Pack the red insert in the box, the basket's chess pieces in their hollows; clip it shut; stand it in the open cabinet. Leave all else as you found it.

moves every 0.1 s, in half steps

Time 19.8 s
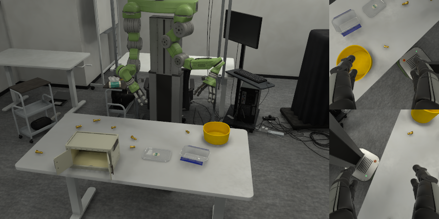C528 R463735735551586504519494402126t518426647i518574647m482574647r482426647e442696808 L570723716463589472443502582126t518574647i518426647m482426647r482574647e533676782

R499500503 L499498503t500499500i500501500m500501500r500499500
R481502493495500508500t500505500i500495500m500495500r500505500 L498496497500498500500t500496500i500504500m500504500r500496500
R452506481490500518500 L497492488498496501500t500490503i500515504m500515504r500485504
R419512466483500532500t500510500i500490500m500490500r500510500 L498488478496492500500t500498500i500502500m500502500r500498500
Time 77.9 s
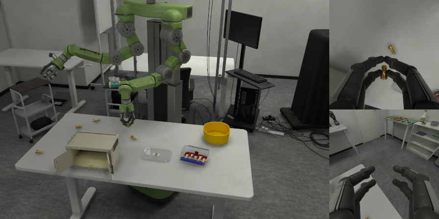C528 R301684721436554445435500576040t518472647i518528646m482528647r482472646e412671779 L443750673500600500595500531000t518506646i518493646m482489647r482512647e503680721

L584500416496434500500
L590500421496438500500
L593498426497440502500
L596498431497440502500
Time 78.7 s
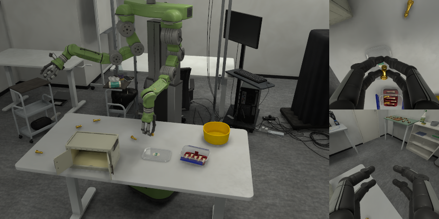C528 R301684721436554445435500576040t518472647i518528646m482528647r482472646e412671779 L480750643498600497539504592000t518506646i518493646m482489647r482512647e509679717

L611498455497432502500
L613500466498428504500
L616500473498424504500
L619500481498422504500
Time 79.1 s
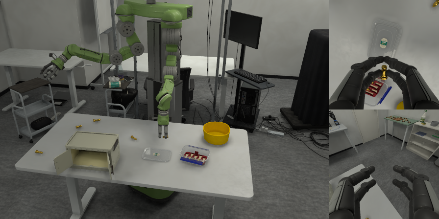C528 R301684721436554445435500576040t518472647i518528646m482528647r482472646e412671779 L502750636497600495490505599000t518506646i518493646m482489647r482512647e512678715

L618502484498422504500e518504491
Re497502499 L614512482499422506500e519508481
L609524478499422506500
L603536472499422506500
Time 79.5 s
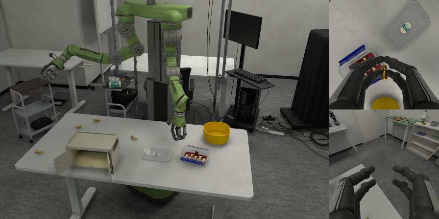C528 R301684721436554445435500576040t518472647i518528646m482528647r482472646e412671779 L525752632496600493440503580000t518506646i518493646m482489647r482512647e516679712

L597546469500422504500
L582546472500432504500
L561538477499448503500
L535522487498470501500
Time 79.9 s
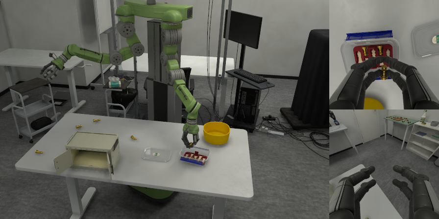C528 R301684721436554445435500576040t518472647i518528646m482528647r482472646e412671779 L542762626496600492410499544000t518506646i518493646m482489647r482512647e522680703

L514506496497488499500
hold
hold
hold
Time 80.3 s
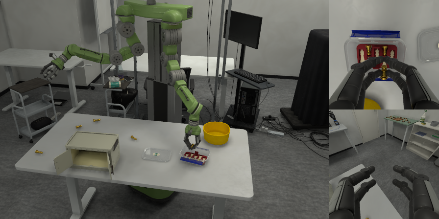C528 R301684721436554445435500576040t518472647i518528646m482528647r482472646e412671779 L543762626496599491408500539000t518506646i518493646m482489647r482512647e523680702

hold
hold
hold
hold
L498514501
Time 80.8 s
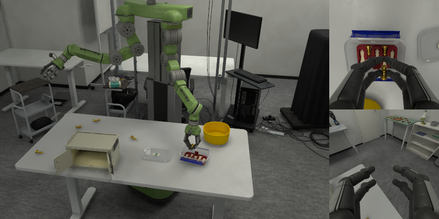C528 R301684721436554445435500576040t518472647i518528646m482528647r482472646e412671779 L543762625496599491408500539000t518506646i518493646m482489647r482512647e523680702

L497530499
L499546498
L502550499
L501548502
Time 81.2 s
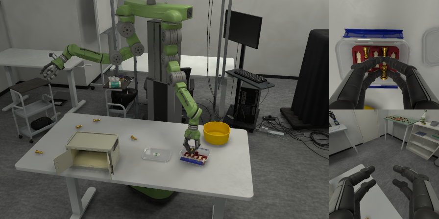C528 R301684721436554445435500576040t518472647i518528646m482528647r482472646e412671779 L543771625496600491408500539000t518506646i518493646m482489647r482512647e523682699

L499538503
L499522503
L500512504
hold
